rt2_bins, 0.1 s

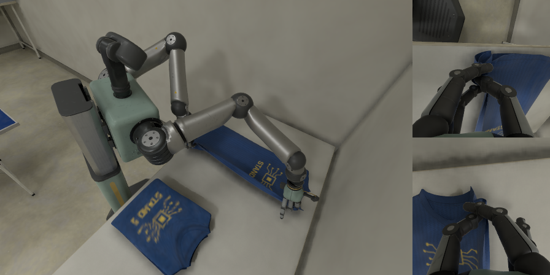R 531 -630 65, 17 -26 -95, -92 -38 -7, 0, tips 0 -3 143, 23 -20 135, 0 14 148, -23 77 145. L 330 -70 58, 23 9 -97, 91 33 24, 0, tips 0 -4 140, 23 10 139, 0 -20 148, -23 6 142. Base. Camera -84 -709 942, 43 53 -74, 82 -56 7

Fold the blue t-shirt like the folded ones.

0 124 126 124 127 131 127 255 128 128 128 128 128 128 128 128 128 128 128 128 124 127 125 127 130 128 255 128 128 128 128 128 128 128 128 128 128 128 128 128 128 128
